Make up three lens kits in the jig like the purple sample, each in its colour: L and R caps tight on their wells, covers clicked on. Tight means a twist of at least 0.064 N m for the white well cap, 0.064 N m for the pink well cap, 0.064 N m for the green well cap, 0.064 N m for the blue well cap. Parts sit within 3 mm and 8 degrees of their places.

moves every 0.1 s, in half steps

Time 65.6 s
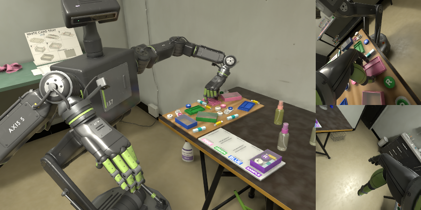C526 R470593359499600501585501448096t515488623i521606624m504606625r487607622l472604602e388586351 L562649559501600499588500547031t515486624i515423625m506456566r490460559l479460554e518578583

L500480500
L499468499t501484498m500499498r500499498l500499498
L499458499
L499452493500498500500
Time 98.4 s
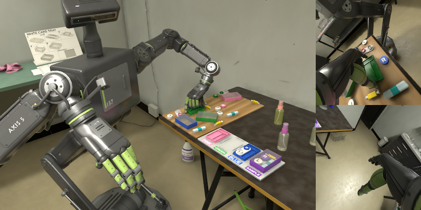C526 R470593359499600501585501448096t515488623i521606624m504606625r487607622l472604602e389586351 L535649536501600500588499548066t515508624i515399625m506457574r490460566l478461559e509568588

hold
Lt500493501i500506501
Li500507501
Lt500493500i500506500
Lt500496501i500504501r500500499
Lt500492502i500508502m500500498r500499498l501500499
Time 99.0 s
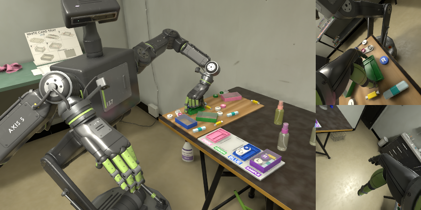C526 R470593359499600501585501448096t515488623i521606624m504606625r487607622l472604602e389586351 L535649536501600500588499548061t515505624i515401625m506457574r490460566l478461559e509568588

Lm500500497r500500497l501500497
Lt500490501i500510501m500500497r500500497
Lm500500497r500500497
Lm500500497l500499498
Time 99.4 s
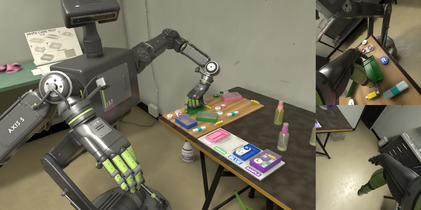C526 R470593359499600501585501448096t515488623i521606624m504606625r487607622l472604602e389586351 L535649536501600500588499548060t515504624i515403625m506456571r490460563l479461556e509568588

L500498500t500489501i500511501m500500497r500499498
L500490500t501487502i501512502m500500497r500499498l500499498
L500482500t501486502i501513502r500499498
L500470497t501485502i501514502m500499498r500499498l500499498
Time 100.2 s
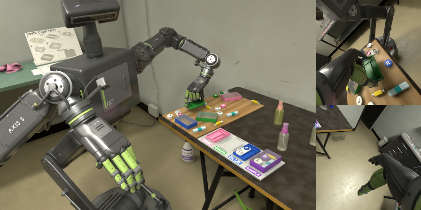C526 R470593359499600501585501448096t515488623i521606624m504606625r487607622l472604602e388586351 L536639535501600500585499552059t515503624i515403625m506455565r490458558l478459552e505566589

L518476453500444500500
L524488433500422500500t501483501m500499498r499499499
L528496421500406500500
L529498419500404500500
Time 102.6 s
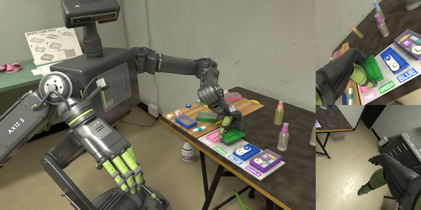C526 R470593358499600501585501448096t515488623i521606624m504606625r487607622l472604602e389586351 L563640460500600500414500450059t514503624i515403625m506455562r490457556l478458551e547593523

L503528494500488500500t501484501e504486482
L501526501e501494493
L500522503e500500500
L499514501e501494499
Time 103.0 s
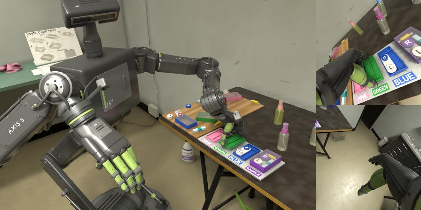C526 R470593358499600501585501448096t515488623i521606624m504606625r487607622l472604602e388586351 L563646459500600500417500445060t514503624i515403625m506455562r490457556l478458551e548591520

L499506501e501492499
hold
hold
hold
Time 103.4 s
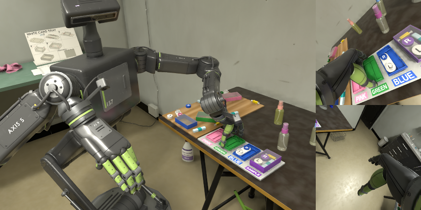C526 R470593358499600501585501448096t515488623i521606624m504606625r487607622l472604602e388586351 L563647458500600500416500445060t514503624i515403625m506455562r490457556l478458551e548590520

L500498503
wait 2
Lt502483502
hold
L499498504
hold
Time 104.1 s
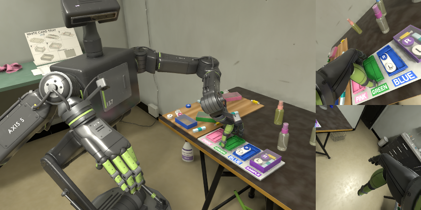C526 R470593358499600501585501448096t515488623i521606624m504606625r487607622l472604602e388586351 L563647459500600500416500445060t515503624i515403625m506455562r490457556l478458551e548590520

L499498504
hold
hold
L497498503496500493500
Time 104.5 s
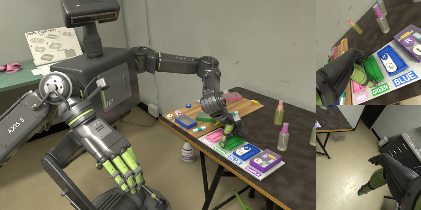C526 R470593358499600501585501448096t515488623i521606624m504606625r487607622l472604602e388586351 L563647459501600499416500445059t515503625i515403625m506455562r490457556l478458551e548590521

L499498504491500489500e501492507
L499500504494502492500
L497502503e503486500
L494502503t500483501
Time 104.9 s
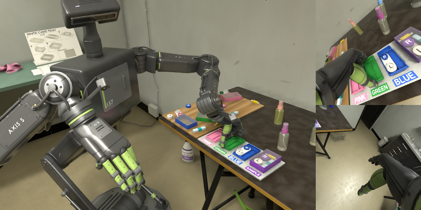C526 R470593358499600501585501448096t515488623i521606624m504606625r487607622l472604602e389586351 L563648459506600496416503446060t515503625i515403625m506455562r490457556l478458551e548588522

L492498503
L494500503501498504500
L499502501503498508500t500488501i501513501
L500502503504500507500t500496501i500505501
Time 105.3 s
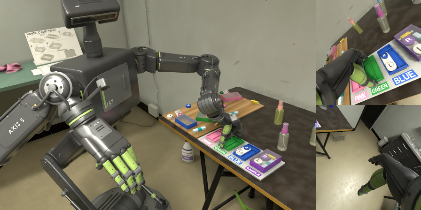C526 R470593358499600501585501448096t515488623i521606624m504606625r487607622l472604602e389586351 L562648459502600498416500445060t515503624i516402625m506455562r490457556l478458551e549588521

Lt500501500i500499500
Lt499503500i499497500
Lt499504500i499497500
hold
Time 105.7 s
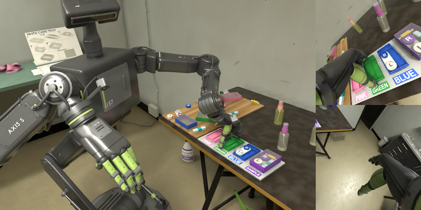C526 R470593358499600501585501448096t515488623i521606624m504606625r487607622l472604602e389586351 L562648459501600499416500445066t515508624i515398625m506455562r490457556l478458551e549588521

Li500499500m500501504r500502503l501502502
Lm500501506r501503504l500501502
Lr500502506l500501504
Lm500500506l500501503
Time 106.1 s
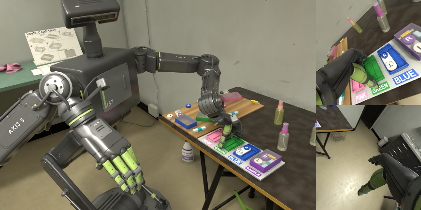C526 R470593358499600501585501448096t515488623i521606624m504606625r487607622l472604602e389586351 L562648459501600499416500445066t515508624i515398625m506456568r490460561l478459554e549588521

Lm500500505r500500502l501502504
Lm500501505r500500502l501502503
Lr500500502l501501504
L499496501r500500502l501500502
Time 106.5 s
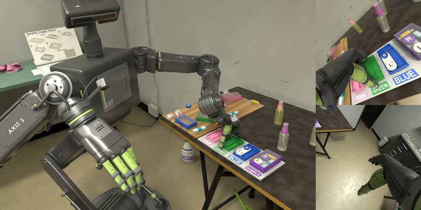C526 R470593358499600501585501448096t515488623i521606624m504606625r487607622l472604602e389586351 L562648459501600498416500445066t515508624i515398625m506457574r490460564l479462559e549588521

L499488501r500500502e503486503
L500480503r500500502l500499501e504474501
L500468503e504466501
L500456503t500494500i500506500e504456499
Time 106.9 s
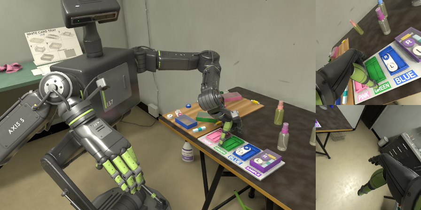C526 R470593358499600501585501448096t515488623i521606624m504606625r487607622l472604602e388586351 L562643459502600498416500445066t515508624i515398625m506457574r490460566l478461560e549584521

L500450508t500488500i500512500e504446507
L503452520t500489500i500512500e503448517
L507460547t500496501i500505501e497444545
L513472578t501477499i501523499m500500498r500500498l501500498e492456576
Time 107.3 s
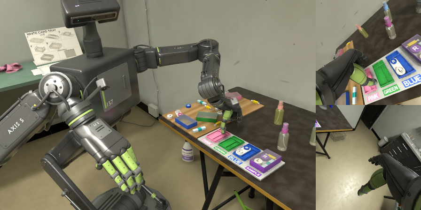C526 R470593358499600501585501448096t515488623i521606624m504606625r487607622l472604602e388586351 L563635466502600498416501445048t515497625i515411626m506457574r490460566l478461560e549572525

L520486610t500491500i500509500m500499500r500500499l500500499e481480610
L525494631t501475497i502524497m500500498r500500498l500500498e467496633
L523500641t500510499i500488500m500500502r500500501l500500501e451504637
L523498641m500500501
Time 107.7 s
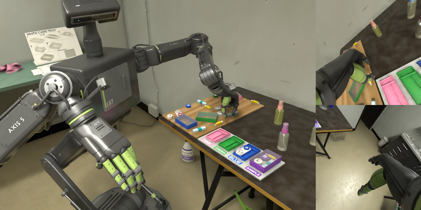C526 R470593358499600501585501448096t515488623i521606624m504606625r487607622l472604602e388586351 L568634494501600498416500446028t516483624i516423626m506457573r490460565l478461559e542570552

L522500643i499483500
L523498641501498501500
L525498643
L525498643
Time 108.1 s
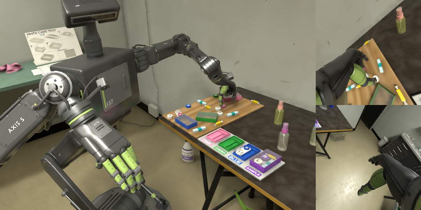C526 R470593358499600501585501448096t515488623i521606624m504606625r487607622l472604602e388586351 L573634520501600499417500445044t515493624i515412625m506456574r490460566l479461560e523574578

L525498643
L525498643
L525500640e410518546
L525504640e422518533
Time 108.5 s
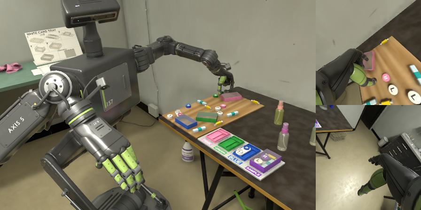C526 R470593359499600501585501448096t515488623i521606624m504606625r487607622l472604602e388586351 L579634555501600499417500445044t515494624i515412625m506456574r490460566l479461560e502578592

L525510634501500499500e439516521
L522518626e455508514
L519524603e472502509
L513524578e484500504
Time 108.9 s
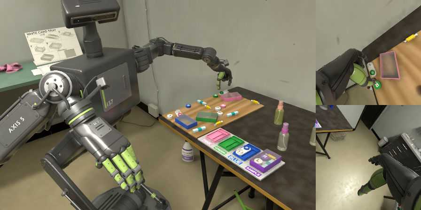C526 R470593359499600500585501448096t515488623i521606624m504606625r487607622l472604602e389586351 L583638580501600499417500445044t515494624i515412625m506456574r490460566l479461560e492580595

L509520545e493504501
L504514521
L503506506
L500500500
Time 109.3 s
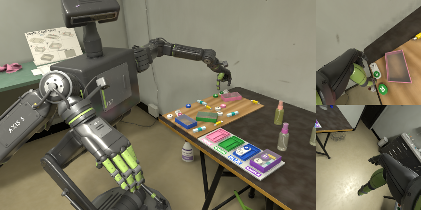C526 R470593359499600500585501448096t515488623i521606624m504606625r487607622l472604602e388586351 L584641585501600499417500445044t515494624i515412625m506456574r490460566l479461560e491580595

hold
hold
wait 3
L501498496
L503498494
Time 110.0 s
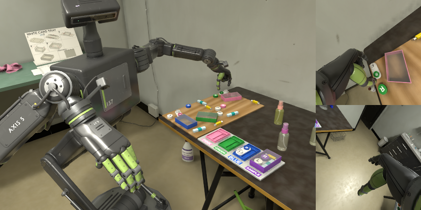C526 R470593359499600500585501448096t515488623i521606624m504606625r487607622l472604602e388586351 L584641584501600499417501445044t515494624i515412625m506456574r490460566l479461560e491580595

L501498496
hold
hold
L500506497t500501500i500499500
L500516494501498501500
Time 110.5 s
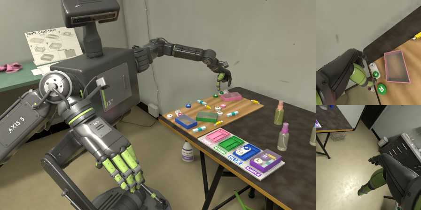C526 R470593359499600500585501448096t515488623i521606624m504606625r487607622l472604602e388586351 L584642584501600499417501445045t515494624i515412625m506456574r490460566l479461560e491580595

L501524496
L501526499t500497500i500503500
L500522500t500498500i500502500
L499516499i500502500
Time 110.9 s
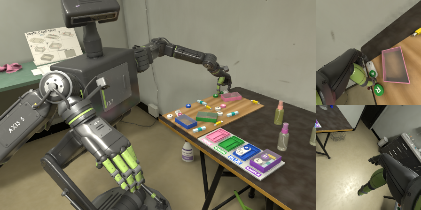C526 R470593359499600500585501448096t515488623i521606624m504606625r487607622l472604602e388586351 L584647584500600500417500444043t516493624i515413625m506456574r490460566l479461560e493580595

L499508499
hold
hold
Lt500494500i500506500
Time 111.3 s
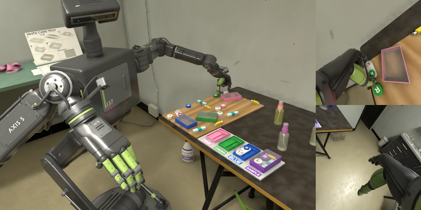C526 R470593359499600500585501448096t515488623i521606624m504606625r487607622l472604602e388586351 L584648584500600500417500444043t516493624i515414625m506456574r490460566l479461560e493580595

hold
Li500506500
Lt500498500i500502500
Lt500494500i500506500m500500498r500500498l500500498
Lm500500497r500500497
Lt500494500m500500497l501500497
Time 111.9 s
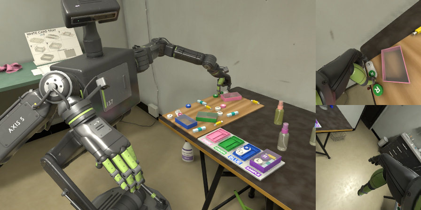C526 R470593359499600500585501448096t515488623i521606624m504606625r487607622l472604602e388586351 L584648584501600500417500444037t515489624i515418625m506456572r490460564l478461558e493580595

Lt500493500i501506500m500500497r500500497
Lm500500497r500500497l501499498
Lm500500497l500500498
hold
L501498499m500500498r500499498l500499498
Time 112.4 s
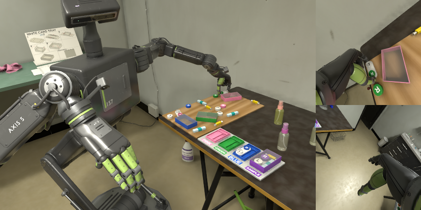C526 R470593359499600500585501448096t515488623i521606624m504606625r487607622l472604602e388586351 L584648584501600500417500444036t515489624i515418625m506456568r490460560l479460555e493580595

L501494499
L501486499
L500474497
L500466497
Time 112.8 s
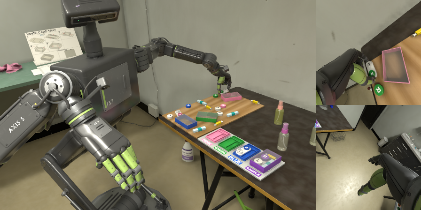C526 R470593359499600500585501448096t515488623i521606624m504606625r487607622l472604602e388586351 L584645583500600500417500444036t515488624i515418625m506456567r490459559l479459553e493580595

L500460500
L500458497
L500458492500506500500
L497462480500514500500e489506503
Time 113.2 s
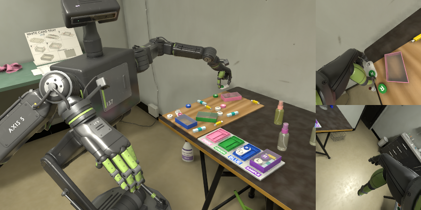C526 R470593359499600500585501448096t515488623i521606624m504606625r487607622l472604602e388586351 L584637583501600500416501445036t515488624i515418625m506456567r490459559l479459553e491579595

L491472455500532500500e482510504
L486480424500554500500
L480488393500578500500t502494500r500499500
L474496370499594499500
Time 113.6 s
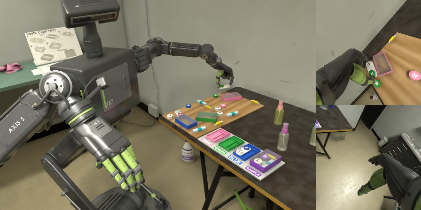C526 R470593359499600500585501448096t515488623i521606624m504606625r487607622l472604602e389586351 L581633568501600500402501480036t515488624i515418625m506456567r490459559l479459553e488580596

L471500359499602499500e508500497
L471500356499604499500e525498494
L472498357499602499500e547498487
L472500357499602501500
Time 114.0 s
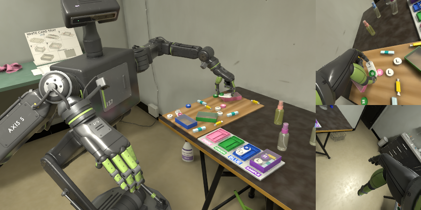C526 R470593359499600500585501448096t515488623i521606624m504606625r487607622l472604602e388586351 L576633542502600500411501545036t516488625i515418625m506456567r490458559l479459553e493580595

L474498356499604501500
L472500357500604500500
L471500356500604500500
L472500357500604500500t499494500
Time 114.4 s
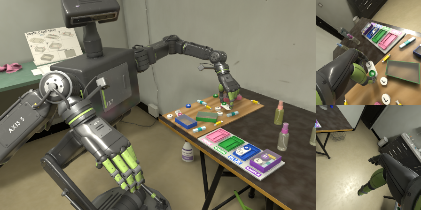C526 R470593359499600500585501448096t515488623i521606624m504606625r487607622l472604602e389586351 L569633508501600500476500597036t516488625i515418625m506456567r490458559l479459553e514576585

L472502357500604500500
L471504359500604500500e617480374
L471512362500600500500e607486352
L474518373500592500500e584500350
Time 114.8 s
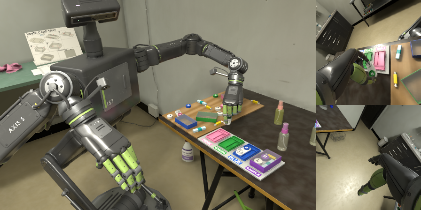C526 R470593358499600500585501448096t515488623i521606624m504606625r487607622l472604602e388586351 L563634478501600500550500587036t515488625i515418625m506456567r490458559l479459553e539572559

L475526397500576500500e559510364
L481526422499558499500
L488526455499534499500
L493526479499516499500
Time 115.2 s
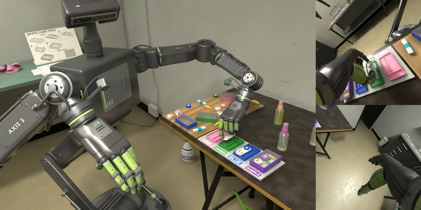C526 R470593358499600501585501448096t515488623i521606624m504606625r487607622l472604602e388586351 L559640460501600500582500557036t515488625i515418625m506456567r490458559l479459553e548575535

L499522496499506499500
L500518500
L500512503
L499508501
